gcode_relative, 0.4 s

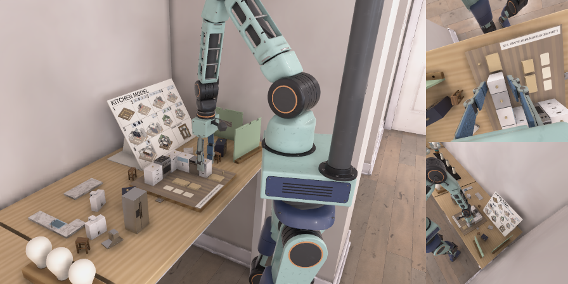R 304 -223 69, 1 -1 -100, 36 93 0, 56. Base. Camera 117 888 662, 13 -90 -41, -99 -15 1

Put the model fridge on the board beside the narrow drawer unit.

G91 G1 X5.5 Y9.6 Z55.1 A0.0 B-0.1 C1.6 S66.3
